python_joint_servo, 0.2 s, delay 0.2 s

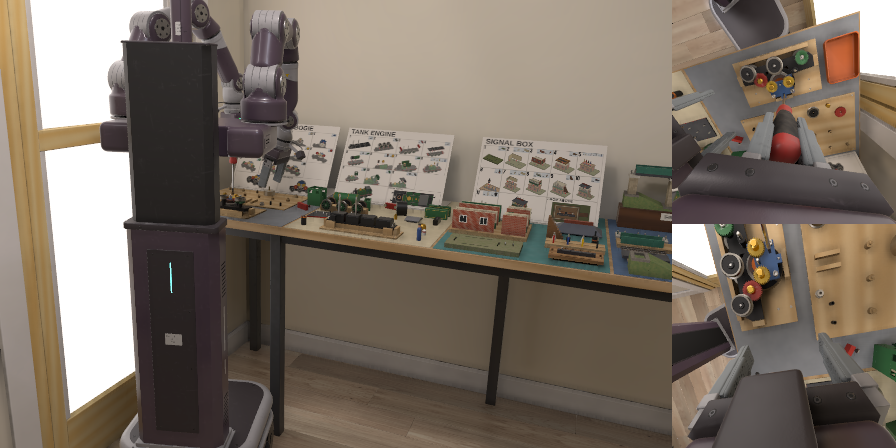R joints 4 20 60 92 78 18 -153, 367 -145 113, 9 29 -95, 96 -30 0, 94. L joints -29 28 31 87 0 35 -14, 417 -6 210, -1 1 -100, 68 73 0, 30. Torso joints 830. Base. Camera -1618 -545 507, 96 8 -26, 9 -100 3
right.servo_j([0.070, 0.343, 1.049, 1.614, 1.358, 0.306, -2.678])
right.gripper.move(0.094)
left.servo_j([-0.501, 0.483, 0.544, 1.522, -0.004, 0.604, -0.243])
left.gripper.move(0.030)
torso.move(0.830)
base.move(0.000, 0.000, 0.000)

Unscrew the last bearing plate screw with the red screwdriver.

right.servo_j([0.070, 0.344, 1.048, 1.614, 1.357, 0.306, -2.677])
left.servo_j([-0.485, 0.471, 0.551, 1.539, -0.009, 0.584, -1.225])
left.gripper.move(0.021)
